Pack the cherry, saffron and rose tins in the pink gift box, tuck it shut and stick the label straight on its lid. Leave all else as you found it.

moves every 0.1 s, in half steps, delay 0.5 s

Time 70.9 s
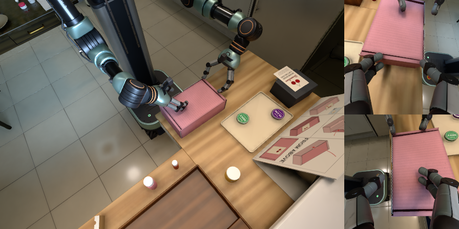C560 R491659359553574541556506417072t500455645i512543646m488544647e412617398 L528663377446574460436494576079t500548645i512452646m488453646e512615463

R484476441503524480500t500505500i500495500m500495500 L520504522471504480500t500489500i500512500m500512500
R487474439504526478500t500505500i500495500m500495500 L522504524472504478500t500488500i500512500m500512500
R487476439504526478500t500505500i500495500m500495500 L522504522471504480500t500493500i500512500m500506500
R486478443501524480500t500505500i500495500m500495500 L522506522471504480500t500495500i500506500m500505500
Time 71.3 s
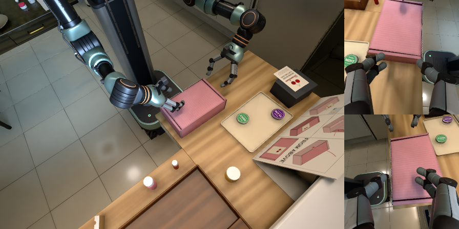C560 R488652353558571540551506414062t500459645i512539646m488537647e407617394 L533658380449574456436502577062t500539645i512459647m488461646e513616468

R491486465501514488500t500505500i500496500m500494500 L522506524472504478500t500496500i500506500m500504500
Rt500505500i500496500m500494500 L522506524472504478500t500495499i500503499m500504499
R500498500t500505500i500496500m500494500 L522506522471506480500t500487496i500510497m500510497
Rt500505500i500496500m500494500 L522506522471506480500t500500501i500501500m500501500
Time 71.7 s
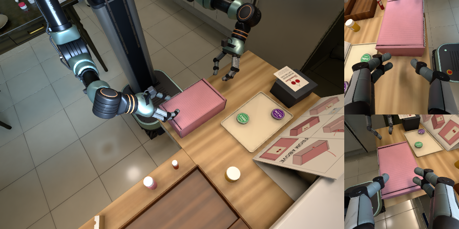C560 R485646339574561529536502407051t500464645i512534646m488532647e396617387 L538658384459571443441528576036t500526646i512472647m488475647e513617481

Rt500505500i500496500m500494500 L522506522471504480500t500503501
R498498502t500505500i500496500m500494500 L520506522473504480500
Rt500505500i500496500m500494500 L520506522472504478500
Rt500505500i500496500m500494500 L522506522472504478500
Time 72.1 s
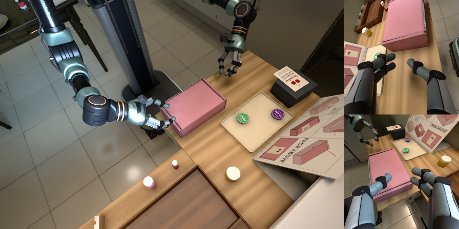C560 R484643331582553522525500403040t500470646i512529646m488525647e391615384 L543660388468563429450552569023t500520645i512480647m488480646e513616493

Rt500505500i500496500m500494500 L522506522471504480500
Rt500505500i500496500m500494499 L522506522471504480500
Rt500505500i500496500m500494499 L522506522474504478500
Rt500505500i500496500m500495500 L523506520472504478500
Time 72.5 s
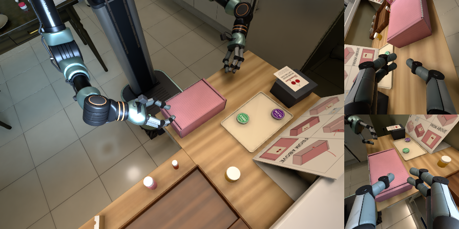C560 R484643331582553521525500403028t500476645i512524646m488518647e391615384 L548661393473552419462572558020t500519645i512481646m488482646e514615501

Rt500505500i500496500m500495500 L521504520472504478500
Rt500505500i500496500m500496500 L521504520472504478500
Rt500505500i500496500m500497500 L523506520474504478500
Rt500505500i500496500 L519504517475504482500
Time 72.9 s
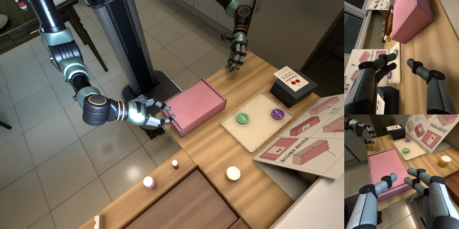C560 R484643331582553521525500403016t500482645i512520646m488512647e391615384 L554662397477537410476588542022t500520645i512481647m488482646e515613504

Rt500505500i500496500 L511502511485502489500
Ri500496500 L504500504494500494500
Ri500496500
Ri500496500
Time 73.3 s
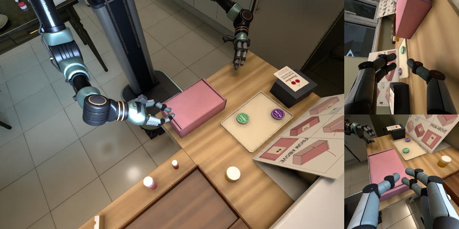C560 R484643331582553521525500403005t500488645i512515646m488506647e391615384 L559663401479521404492597523022t500520645i512481647m488482646e518613503

Ri500496500
Ri500496500
Rt500505498i500498499m500495498
Rt500512494i500493496m500490495
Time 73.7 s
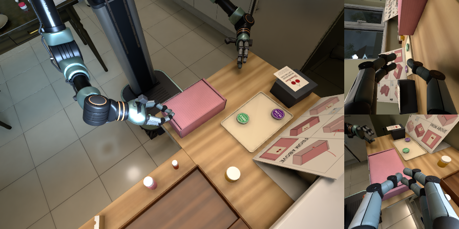C560 R484643331582553521525500403000t500494646i512511646m488505647e391615384 L562664404479511403502599511022t500520645i512481647m488482646e520613498

Rt500517491i500490494m500487493
Rt500512494i500493497m500490496 L498498500
Rt500505497i500498499m500495498
Rt500499500i500502501m500499500
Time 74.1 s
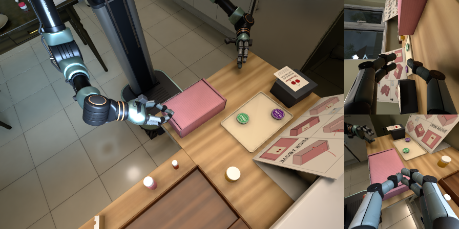C560 R484643331582553521525500403000t500494646i512506646m488505647e391615384 L562664404480511403502599511022t500520645i512481647m488482646e520613499

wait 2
B500503498
Rm500499499 B499511493
B499522486
B498534478
B498544472
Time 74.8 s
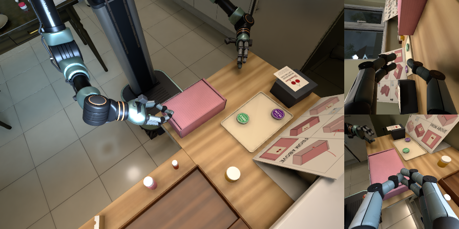C560 R484643331582553521525500403000t500496645i512506645m488504646e391615384 L562664403479511403502599511022t500520645i512481647m488482646e520613498

B498553466
B498560461
B497563459
B497566458
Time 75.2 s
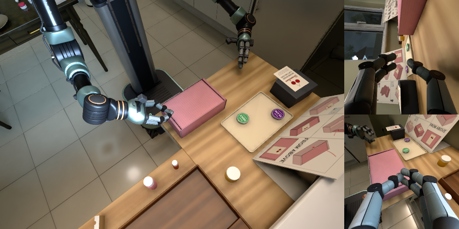C560 R484643332582553520524500403000t500496645i512506646m488504646e393615388 L563664403478511403503599511022t500520645i512481647m488482646e524613499

B498565458
B498563459
B498557462
B498551467
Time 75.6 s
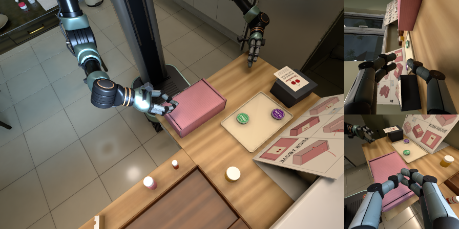C560 R489643342584553511513500401000t500496645i512506646m488504646e403615405 L575664404468511406504599510022t500520645i512481647m488482646e545613503

B498542473
B499531479
B499520486
B499509494
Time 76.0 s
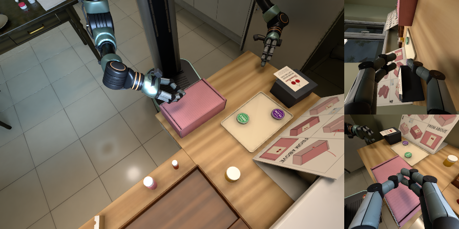C560 R496643352585553501501500400000t500496645i512506646m488504646e418615426 L589664403456511411505599510022t500520645i512481647m488482646e572613505

hold
L496496502498500500500
hold
hold
